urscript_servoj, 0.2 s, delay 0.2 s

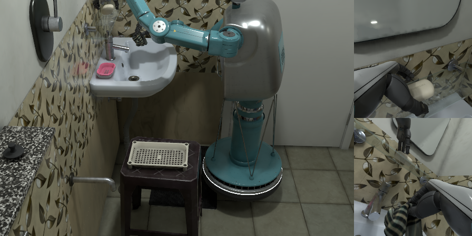R joints 51 10 -46 110 -27 -68 65, 648 -35 945, 74 19 -65, 67 -17 72, 0, tips 12 37 125, 22 48 125, 3 50 127. L joints 107 10 -49 53 50 -76 60, 754 73 1119, 21 -50 -84, -96 -28 -7, 77, tips 15 -1 125, 21 -93 125, 4 -93 125. Torso joints 186. Base. Camera -178 1879 1849, 24 -78 -58, -95 -30 1
servoj([0.8923, 0.1806, -0.8094, 1.9179, -0.4748, -1.1850, 1.1281]) # right
rq_move(255) # right
set_thumb([0.012, 0.037, 0.125]) # right
set_index([0.022, 0.048, 0.125]) # right
set_middle([0.003, 0.050, 0.127]) # right
servoj([1.8745, 0.1793, -0.8496, 0.9332, 0.8673, -1.3192, 1.0416]) # left
rq_move(52) # left
set_thumb([0.015, -0.001, 0.125]) # left
set_index([0.021, -0.093, 0.125]) # left
set_middle([0.004, -0.093, 0.125]) # left
set_torso([0.186])
set_base([0.000, 0.000, 0.0000])

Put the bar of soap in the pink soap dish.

rq_move(254) # right
set_thumb([0.016, 0.057, 0.118]) # right
set_index([0.020, 0.037, 0.120]) # right
set_middle([0.004, 0.042, 0.123]) # right
servoj([1.8391, 0.1752, -0.8633, 0.9627, 0.8343, -1.3047, 1.0861]) # left
set_thumb([0.015, -0.001, 0.124]) # left
set_middle([0.004, -0.092, 0.125]) # left
set_base([0.000, 0.000, 0.0002])
